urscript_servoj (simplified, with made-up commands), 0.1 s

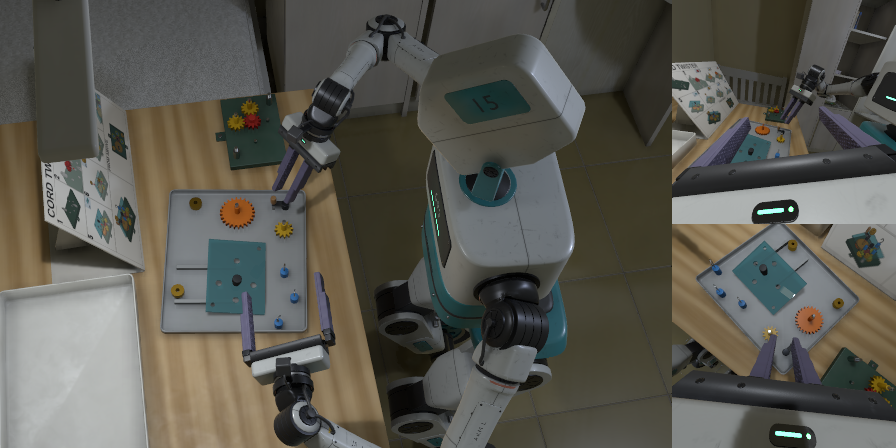R joints 41 60 -35 136 -111 89 25, 412 -200 100, 37 26 -89, 58 -82 0, 28. L joints 30 45 -14 105 -53 72 -37, 438 108 259, 2 -99 -10, -94 -6 33, 128. Torso joints 308. Base. Camera 491 847 1814, -9 -49 -87, -99 10 5
right: servoj([0.7136, 1.0462, -0.6086, 2.3652, -1.9416, 1.5452, 0.4316])
right: rq_move(199)
left: servoj([0.5320, 0.7816, -0.2478, 1.8300, -0.9297, 1.2510, -0.6452])
left: rq_move(0)
set_torso([0.308])
set_base([0.000, 0.000, 0.0000])

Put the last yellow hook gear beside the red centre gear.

right: servoj([0.6931, 1.0060, -0.6518, 2.3736, -1.9674, 1.5119, 0.3568])
set_base([0.000, 0.000, -0.0003])
